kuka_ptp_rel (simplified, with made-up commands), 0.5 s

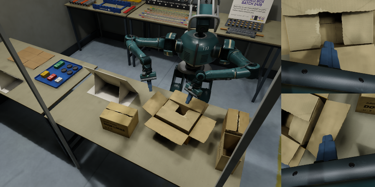R joints 116 72 -111 120 -87 60 30, 461 -253 226, 40 29 -87, 34 -93 -15, 0. L joints 102 26 -102 108 -99 65 51, 469 14 188, 32 -22 -92, -57 -82 0, 0. Torso joints 333. Base. Camera 1441 54 1170, -67 -27 -69, -33 94 -4

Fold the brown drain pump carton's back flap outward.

R: PTP_REL {A1 -0.01, A2 0.63, A3 0.08, A4 -0.15, A5 -1.09, A6 -0.24, A7 1.08}
R: GRIP(0.4)
L: PTP_REL {A1 -0.62, A2 -5.77, A3 -1.28, A4 0.26, A5 -12.45, A6 2.64, A7 22.69}
L: GRIP(0.2)
